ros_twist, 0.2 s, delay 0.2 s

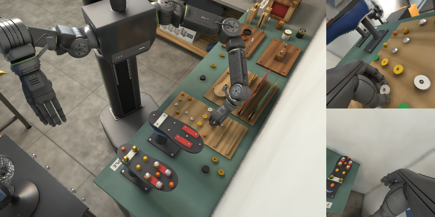R 433 -367 476, 0 0 -100, 100 0 0, 81, tips 13 -10 103, 18 89 104, 3 90 105, -11 90 102, -24 88 86. L 530 218 24, 0 0 -100, -7 100 0, 15, tips 11 -23 105, 21 -51 106, 5 -51 105, -8 -34 53, -18 -33 48. Base. Camera 891 -315 1015, -47 30 -83, 52 85 2

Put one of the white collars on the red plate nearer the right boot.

right_twist: {linear: {x: 0.000, y: 0.000, z: 0.000}, angular: {x: 0.00, y: 0.00, z: 0.00}}
right_gripper: {position: 0.081}
right_thumb: {thumb_x: 0.000, thumb_y: 0.000, thumb_z: 0.000}
right_index: {index_x: 0.000, index_y: 0.000, index_z: 0.000}
right_middle: {middle_x: 0.000, middle_y: 0.000, middle_z: 0.000}
right_ring: {ring_x: 0.000, ring_y: 0.000, ring_z: 0.000}
right_little: {little_x: 0.000, little_y: 0.000, little_z: 0.000}
left_twist: {linear: {x: 0.003, y: -0.012, z: 0.118}, angular: {x: 0.00, y: 0.00, z: 0.00}}
left_gripper: {position: 0.000}
left_thumb: {thumb_x: 0.000, thumb_y: 0.000, thumb_z: 0.000}
left_index: {index_x: 0.000, index_y: 0.000, index_z: 0.000}
left_middle: {middle_x: 0.000, middle_y: 0.000, middle_z: 0.000}
left_ring: {ring_x: 0.000, ring_y: 0.000, ring_z: 0.000}
left_little: {little_x: 0.000, little_y: 0.000, little_z: 0.000}
cmd_vel: {linear: {x: 0.000, y: 0.000}, angular: {z: 0.00}}
